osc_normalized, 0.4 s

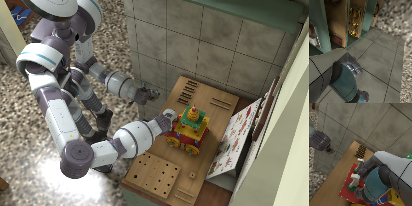R 578 -96 967, 0 3 -100, 18 98 2, 22, tips 21 37 153, 34 79 155, 9 79 154. L 332 275 711, -44 83 -34, -71 -9 70, 56, tips 22 -19 153, 30 -96 155, 6 -96 154. Base. Camera 834 -949 2585, -19 50 -84, 95 31 -3

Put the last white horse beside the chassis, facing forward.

[0.001, -0.009, 0.186, 0.000, 0.000, 0.000, 0.63, 0.006, 0.002, 0.000, -0.006, -0.003, 0.000, 0.000, 0.000, 0.000, 0.000, 0.000, 0.000, 0.000, 0.000, 0.000, 0.06, 0.000, 0.000, 0.000, 0.000, 0.000, 0.000, 0.000, 0.000, 0.000, 0.000, 0.000, 0.000]
